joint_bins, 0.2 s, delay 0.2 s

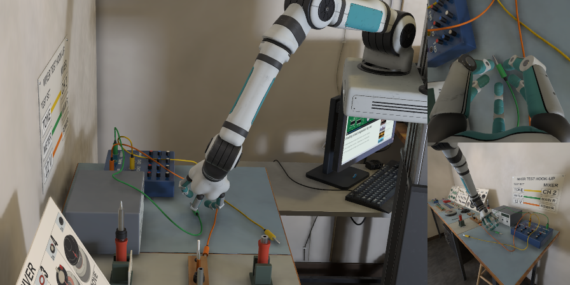R joints -51 67 79 -43 62 -34, 508 319 60, 29 -60 -75, -33 67 -66, 36, tips 0 -26 147, 24 -8 147, 15 21 147, -16 21 147, -25 -8 147. Torso joints 838. Camera 243 1944 853, 13 -92 -36, -99 -16 5

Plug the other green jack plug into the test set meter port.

129 133 123 128 126 127 59 128 128 128 128 128 128 128 128 128 128 128 128 128 128 128 128
